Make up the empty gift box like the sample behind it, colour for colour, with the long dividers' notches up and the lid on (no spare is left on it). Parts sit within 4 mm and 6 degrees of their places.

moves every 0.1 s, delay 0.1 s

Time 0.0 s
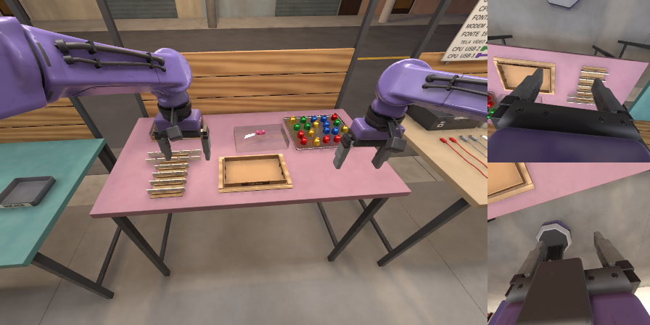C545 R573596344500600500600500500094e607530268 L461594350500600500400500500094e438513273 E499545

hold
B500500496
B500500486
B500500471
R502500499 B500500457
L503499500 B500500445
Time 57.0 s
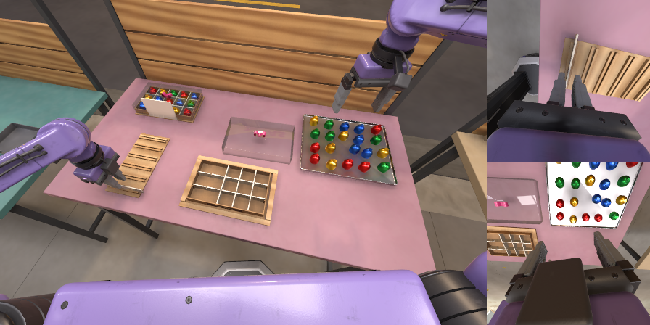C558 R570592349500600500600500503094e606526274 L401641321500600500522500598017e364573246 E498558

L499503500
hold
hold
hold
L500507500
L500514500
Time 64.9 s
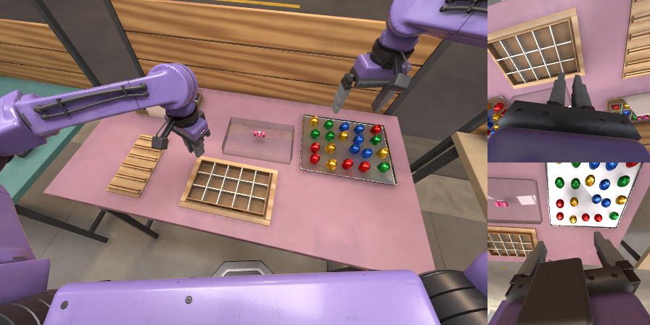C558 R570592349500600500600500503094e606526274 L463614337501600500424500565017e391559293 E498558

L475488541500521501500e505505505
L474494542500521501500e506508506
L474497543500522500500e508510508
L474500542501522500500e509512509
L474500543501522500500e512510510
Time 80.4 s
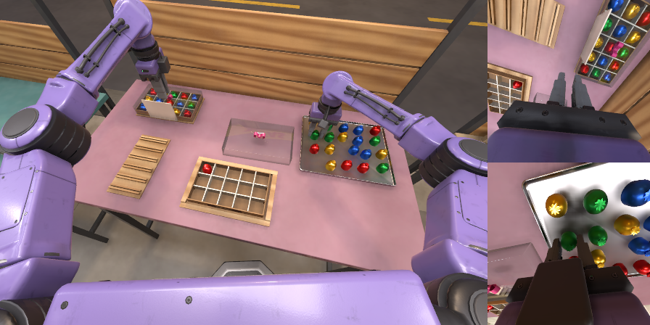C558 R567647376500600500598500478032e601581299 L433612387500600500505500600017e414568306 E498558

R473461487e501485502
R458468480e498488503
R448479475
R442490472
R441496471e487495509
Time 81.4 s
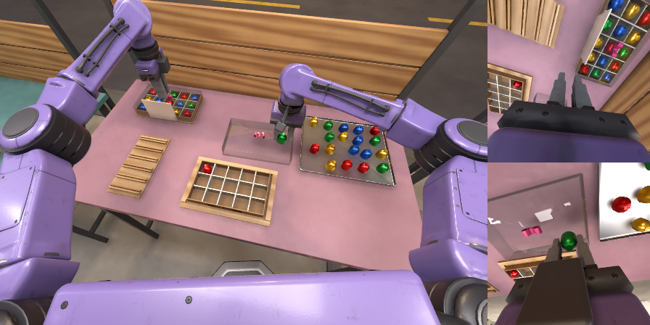C558 R525633356500600500598500478032e591574306 L433611387500600500505500600017e414568306 E498558

R441500471e468496513
R442500471e463499513
R441499471e460498512
R441499471e458498510
R441501471e456498508
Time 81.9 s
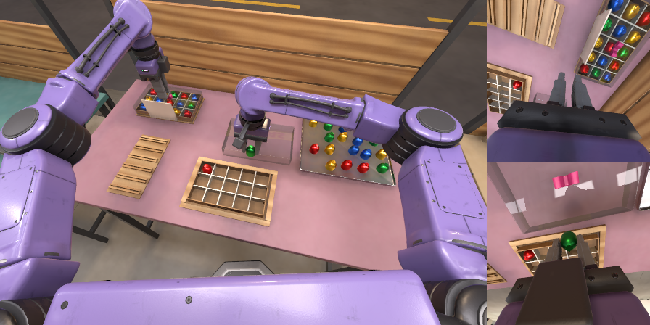C558 R499633343500600500598500478032e574573312 L433612387500600500505500600017e414568306 E498558

R441501471e452497506
R441503471e450499503
R442506472e449501500
R446512473e451507497 Le500501500
R460522480e462512496
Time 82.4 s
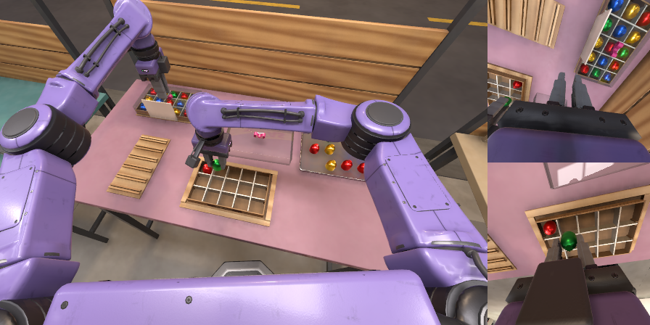C558 R472634331501600500598499478032e552572313 L433611387500600500505500600017e415568306 E498558

R476530488e476518496
R491530496e491519497
R498524499
R501515500
hold
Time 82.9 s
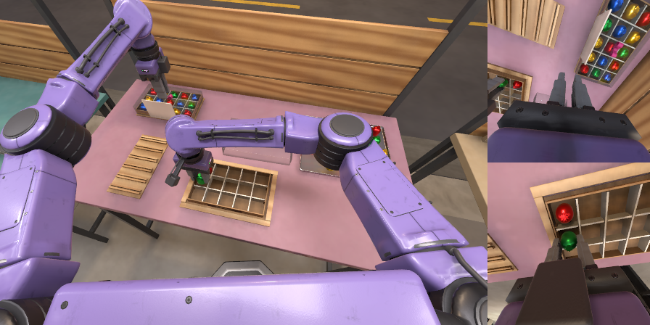C558 R464646326500600500598500478032e545579311 L433612387500600500505500600017e414568306 E498558

hold
hold
hold
R500500500500500500510
R500500500500500500505
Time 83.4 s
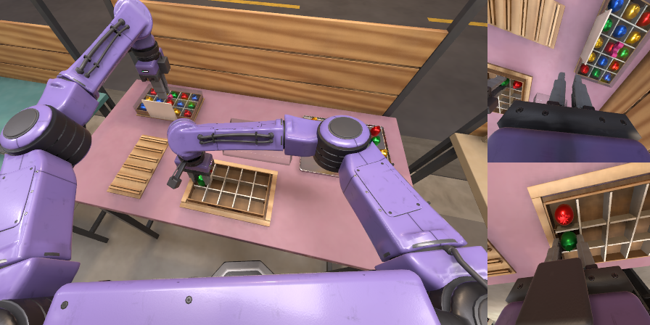C558 R464647326500600500598500478036e546580312 L433612387500600500505500600017e414568306 E498558

R500498500
R503487500500499500500
R508476502500497500505
R524472506500493500500e524486505
R542475510500488500500e542491505
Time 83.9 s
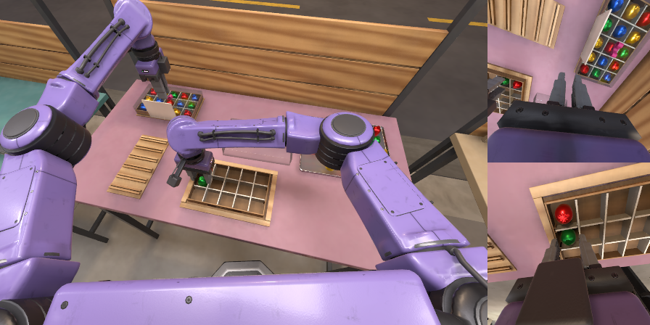C558 R466642327500600500598500480042e549576313 L433612387500600500505500600017e415568306 E498558

R556483513500484500500e554498503
R562490515499483500500e558501499
R564496515499483499500e557503495
R563499514499483499500e555505491
R563500514500482499500e554506487
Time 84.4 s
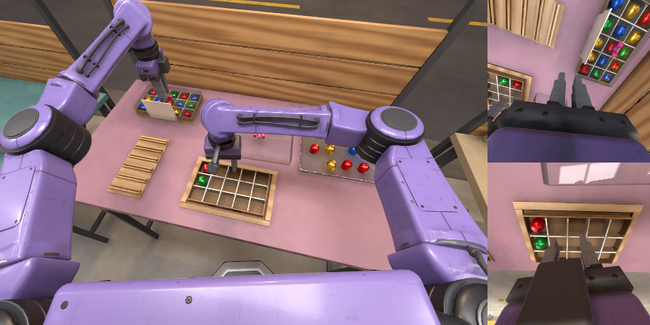C558 R490635333499600500600501504042e574576312 L433612387500600500505500600017e414568306 E498558

R563500515500482499500e551506484
R564500515500483499500e551506480
R564500515500483499500e547505478
R564501514499483499500e544505476
R564501515499482499500e541504474
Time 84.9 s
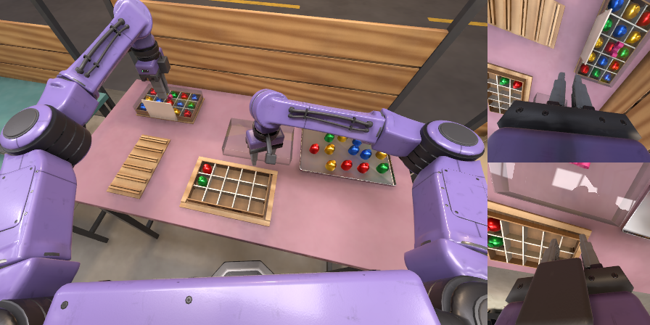C558 R518635339499600501595500531042e596578303 L433611387500600500505500600017e414568306 E498558

R564501514499483499500e539504472
R564500515500483500500e534504472
R563500514500483500500e531502472
R563500515500483499500e527502473
R563500515500483499500
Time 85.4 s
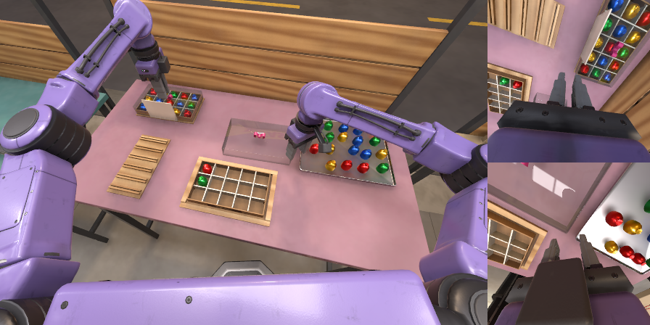C558 R546635346499600500584501555042e612580290 L433612387500600500505500600017e414568306 E498558

R563500515500483499500
R563500515500483500500
R563501514500483500500e515500480
R563502514500483499500e512503482
R562503514500483499500
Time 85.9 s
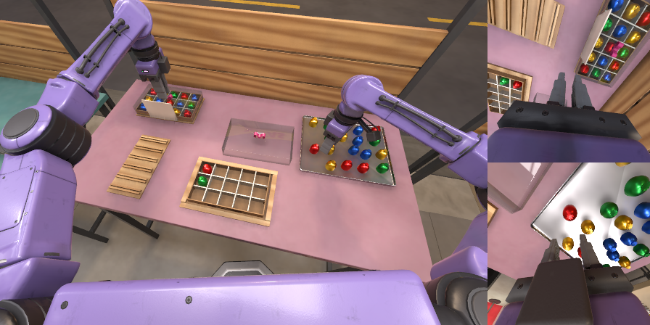C558 R574635352499600499566501575042e620580280 L433611387500600500505500600017e414568306 E498558

R558506514501484499500
R551509512501485500500
R538512509500489500500
R525512506500493499500
R512509503500496499500
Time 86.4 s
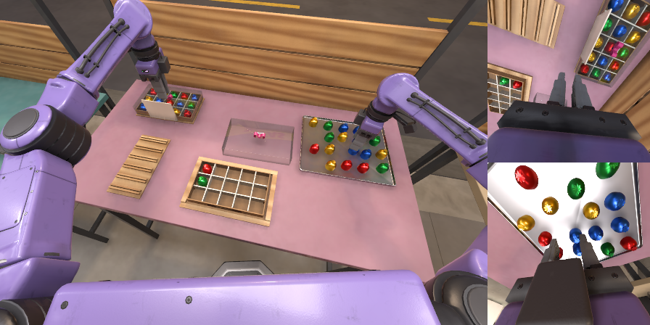C558 R597639357499600499548501588042e621580277 L433612387500600500505500600017e414568306 E498558

hold
hold
hold
R501510500e500508499
R501520500
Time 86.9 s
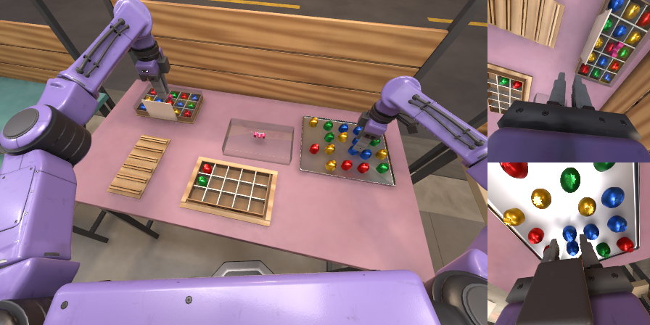C558 R599641358500600500546500589042e621581277 L433611387500600500505500600017e415568306 E498558

R501524500
R501519501
R500511500
hold
hold
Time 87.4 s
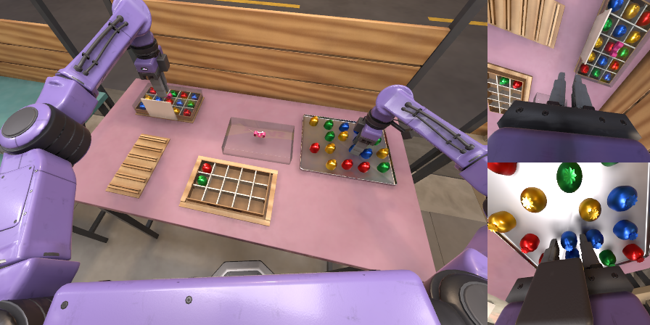C558 R600648358500600499546500589042e621583278 L433610387500600500505500600017e415567306 E498558

hold
R500500500501500500485
hold
hold
hold
